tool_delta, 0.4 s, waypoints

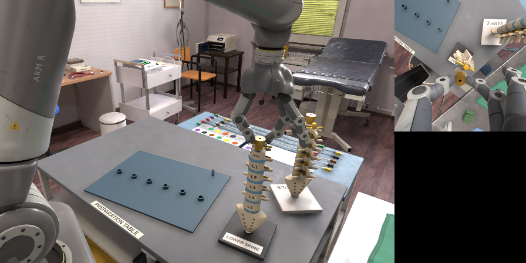R 155 299 605, 0 100 0, 100 0 4, 22, tips 0 -24 176, 30 100 174, 0 21 178, -30 97 175. Base. Camera 1405, 0 43 90, 100 -1 0

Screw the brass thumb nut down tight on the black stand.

R500499500499500595486t500510497i500496502m500483494r500497501 B500500500
